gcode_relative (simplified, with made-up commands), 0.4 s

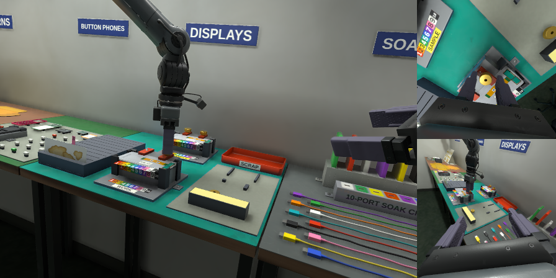R 173 -89 250, 69 68 -26, 72 -58 38, 94. L 401 331 89, 0 0 -100, -90 -43 0, 42. Base. Camera -270 28 316, 93 26 -25, 29 -95 10

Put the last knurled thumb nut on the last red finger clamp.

T2 G91 G1 X-3.6 Y-10.1 Z12.8 A0.0 B-0.1 C13.3 S42.1
